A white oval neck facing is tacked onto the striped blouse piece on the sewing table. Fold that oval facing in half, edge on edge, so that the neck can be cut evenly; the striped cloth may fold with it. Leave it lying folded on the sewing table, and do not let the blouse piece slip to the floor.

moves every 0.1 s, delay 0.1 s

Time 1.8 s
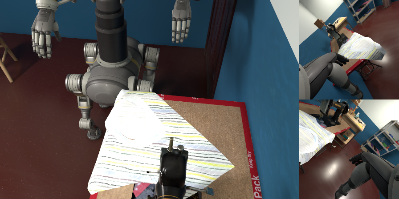C544 R423624437500600500487500401081t513490603i518589604m503590605r489590602l476588586e351580489 L526628467500600500513500599081t513510603i518411604m503411605r489410602l476412586e556622553

hold
L493505494500497500500t500497501i500503501m500504500r500504500l500503501
L482512485500492500500t500493501i500507501m500507500r500507500l500505503
L472518477500489500500t500490501i500510501m500510500r500510500l500507504
L468521474500487500500t500489500i500510500m500511500r500510500l500506503
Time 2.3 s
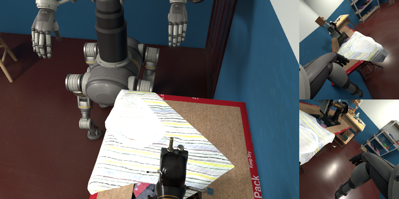C544 R423624437500600500487500401081t513490603i518589604m503590605r489590602l476588586e351580489 L519632461500600500504500600073t513504605i518419606m503417605r490417602l476417588e554625546

L466522473500486500500t500489500i500510500m500511500r500511500l500507503
L466522473500486500500t500489500i500510500m500511500r500511500l500507502
L466522473500486500500t500494500i500502500m500501500r500506500l500507502
L467523473499486500500t501481498i500509500m500505500r500505500l500508501
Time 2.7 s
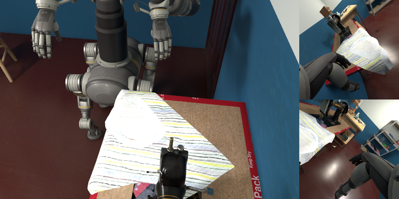C544 R423624437500600500487500401081t513490603i518589604m503590605r489590602l476588586e351580489 L505642450500600501483499599049t513491605i518429606m503429605r490430602l477426592e541634531

L467523474499486500500t500499500i500502500m500502500r500502500l500503500
L466522474500486500500t500501500i500501500m500502500r500503500l500503500
L466522473500486500500i500500499m500503500
L467522473500487500500t500502500i500501500r500501500
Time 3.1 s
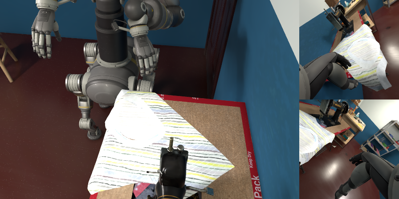C544 R423624437500600500487500401081t513490603i518589604m503590605r489590602l476588586e351580489 L491651439500600500463500593044t513488604i518432605m503431605r490433602l477431592e523640520

L470520476499488500500m500502500
L474517480499489500500
L483511486500493500500
L493505494500497500500
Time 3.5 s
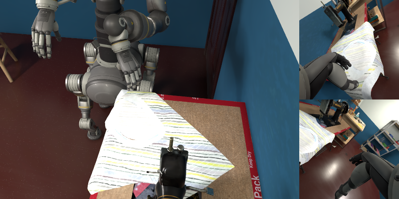C544 R423624437500600500487500401081t513490603i518589604m503590605r489590602l476588586e351580489 L480659430500600500449500586043t513488604i518433606m504433605r490433602l477431592e509641513

L499501499
hold
hold
L500507500
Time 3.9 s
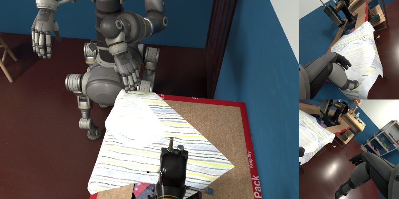C544 R423624437500600500487500401081t513490603i518589604m503590605r489590602l476588586e351580490 L479659430500600500449500586043t513488604i518433606m504433605r490433602l477431592e509641513

L501518501
L500524501
L500524501
L500519500
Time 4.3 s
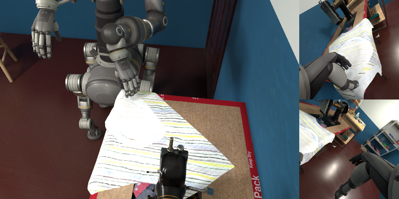C544 R423624437500600500487500401081t513490603i518589604m503590605r489590602l476588586e351580490 L479667430500600500449500586043t513488604i518433606m504433605r490433602l477431592e509642516

L500515500
L500509500
hold
hold
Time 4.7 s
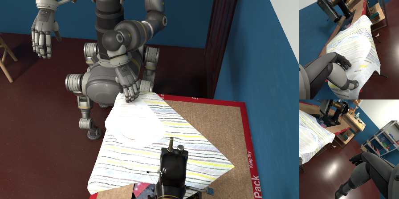C544 R423624437500600500487500401081t513490603i518589604m503590605r489590602l476588586e351580490 L479671430500600500449500586042t513488604i518433606m504433605r490433602l477431592e509643517

L500502500
L500503500
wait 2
L501502499t500499500i500501500r500501500
L501501498t500496500i500504500m500504500r500504500l500503500
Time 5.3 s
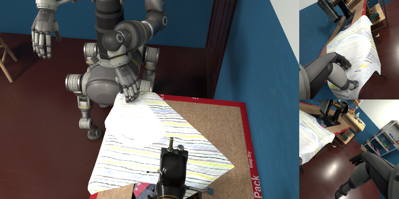C544 R423624437500600500487500401081t513490603i518589604m503590605r489590602l476588586e351580490 L479672430500600500449501586042t513488604i518434606m503434605r490433602l477431592e509642517

L502501497t500495500i500505500m500505500r500505500l500504500
L502501497t500495500i500505500m500505500r500505500l500504500
L502502497t500496500i500506500m500505500r500505500l500504500
L502502497t500496500i500506500m500505500r500505500l500504500
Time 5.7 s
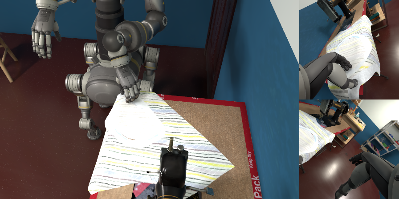C544 R423624437500600500487500401081t513490603i518589604m503590605r489590602l476588586e351580489 L480672428500600500449501586032t513484605i517439606m503440605r490439602l477436592e509642516

L502502497t500496500i500506500m500505500r500505500l500504500
L502502497t500495500i500506500m500505500r500505500l500504500
L502502497t500495500i500506500m500505500r500505500l500504500
L502502497t500495500i500506500m500505500r500505500l500505500
